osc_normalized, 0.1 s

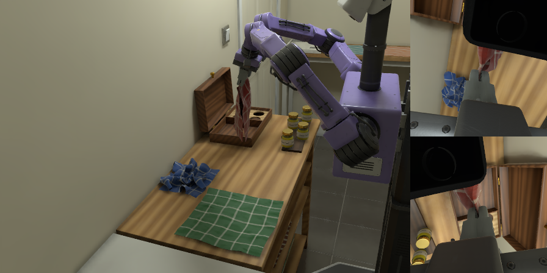R 518 -244 1125, 32 8 -95, 95 3 32, 3. L 515 -142 1123, 32 -13 -94, -95 -3 -32, 3. Base. Camera 63 1287 1642, 36 -82 -45, -93 -37 -7

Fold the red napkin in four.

[0.017, -0.021, 0.000, -0.006, -0.007, 0.035, 1.00, 0.006, -0.016, -0.003, -0.007, -0.013, 0.034, 0.92, 0.000, 0.000, 0.000]
